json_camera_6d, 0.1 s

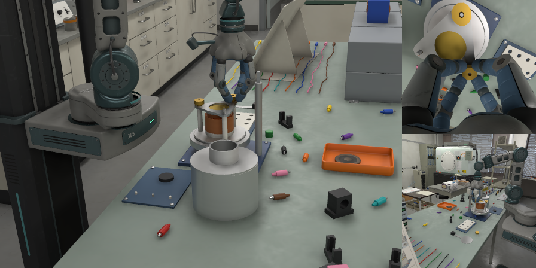R 80 -99 1313, 4 92 38, 63 -32 71, 19, tips 0 -18 157, 20 0 158, 0 20 157, -18 0 157. Base. Camera 567, -4 -92 -39
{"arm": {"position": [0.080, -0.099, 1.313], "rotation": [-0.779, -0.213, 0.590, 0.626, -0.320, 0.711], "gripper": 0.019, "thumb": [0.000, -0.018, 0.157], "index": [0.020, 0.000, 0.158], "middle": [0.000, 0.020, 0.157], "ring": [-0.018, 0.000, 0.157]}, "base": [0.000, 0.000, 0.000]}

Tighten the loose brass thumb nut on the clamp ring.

{"arm": {"position": [0.081, -0.101, 1.314], "rotation": [-0.362, -0.349, 0.864, 0.931, -0.178, 0.318], "gripper": 0.004, "thumb": [0.000, -0.005, 0.150], "index": [-0.001, 0.000, 0.146], "middle": [0.000, 0.000, 0.147], "ring": [0.000, 0.000, 0.148]}, "base": [0.000, 0.000, 0.001]}
